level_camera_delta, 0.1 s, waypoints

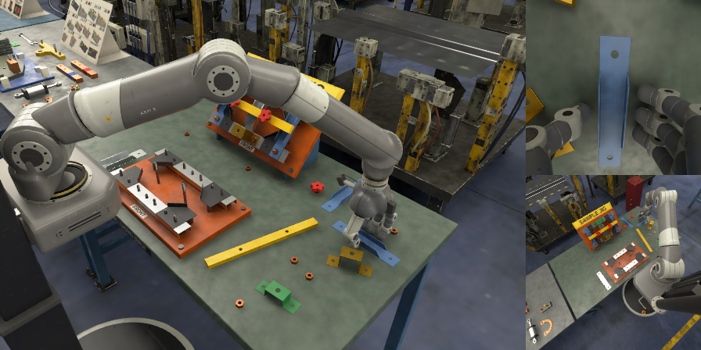R 278 787 789, 3 100 3, 74 -4 67, 55, tips 0 -40 176, 30 38 178, 0 38 178, -30 38 178. Base. Camera 812, 1 60 80, 100 -1 0

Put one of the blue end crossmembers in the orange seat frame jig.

R500501500500499500487t500507500i500493500m500493500r500491500 B500500500
